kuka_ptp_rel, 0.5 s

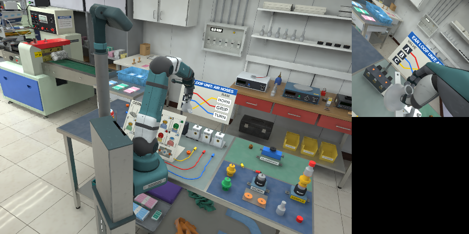R joints -33 14 100 28 0, 532 328 1184, 1 0 -100, 83 55 1, 19, tips 15 26 124, 24 60 125, 7 60 125. Torso joints 701. Base. Camera -339 -770 1786, 52 72 -47, 84 -54 9

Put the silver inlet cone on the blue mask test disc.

PTP_REL {A1 -10.74, A2 1.36, A3 -8.26, A4 7.34, A5 -0.33}
GRIP(4.6)
